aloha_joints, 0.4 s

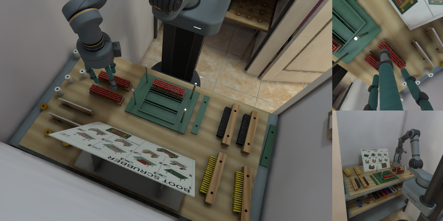R joints 11 4 22 100 -20 69 -123, 553 -122 156, -2 0 -100, 100 0 -2, 70. Torso joints 757. Base. Camera 887 205 838, -40 -11 -91, -37 93 5
[0.191, 0.066, 0.390, 1.744, -0.343, 1.209, -2.151, 0.55, 0.757, 0.000, 0.000, 0.000]

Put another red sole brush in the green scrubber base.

[0.225, 0.088, 0.561, 1.762, -0.263, 0.959, -2.129, 0.55, 0.757, 0.000, 0.000, 0.000]
